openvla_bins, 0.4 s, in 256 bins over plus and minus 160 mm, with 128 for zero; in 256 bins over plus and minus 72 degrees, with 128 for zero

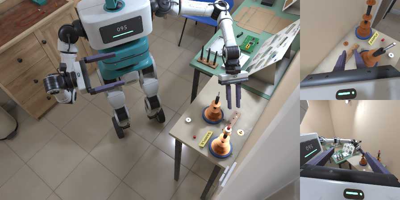R -136 -129 933, 94 -27 18, 32 88 -35, 128. L 415 28 1122, 14 95 29, -99 15 -2, 31. Base. Camera 1074, -8 -57 -82

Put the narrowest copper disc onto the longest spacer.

128 128 128 128 128 128 255 154 195 124 129 130 131 62 128 128 128
